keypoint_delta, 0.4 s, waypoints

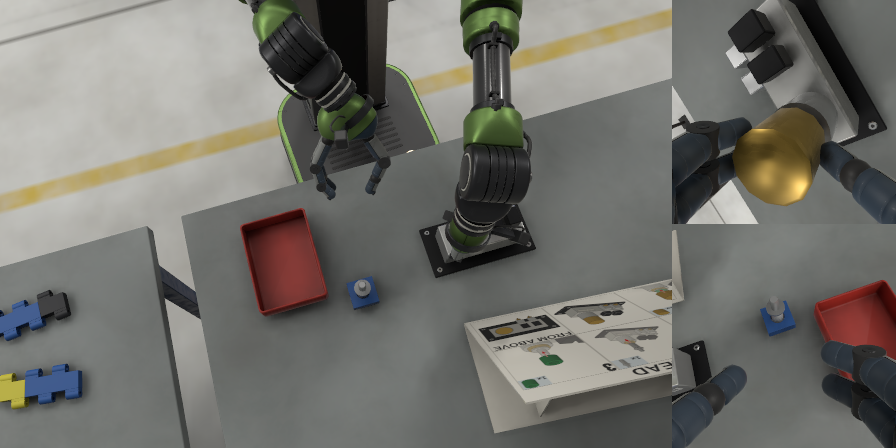R -30 834 362, 1 79 -62, -100 0 -1, 47, tips 0 -33 145, 12 32 147, -12 32 147. L 166 902 319, 14 93 35, -37 38 -85, 41, tips 0 30 144, 12 -28 146, -12 -29 146. Base. Camera 1044, -6 94 34, 100 6 0

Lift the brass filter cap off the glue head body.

R500500501505499499496499499t500499500i500500500m500500500 L507497498499495514474506494t500466486i500526491m500528490 B500500500
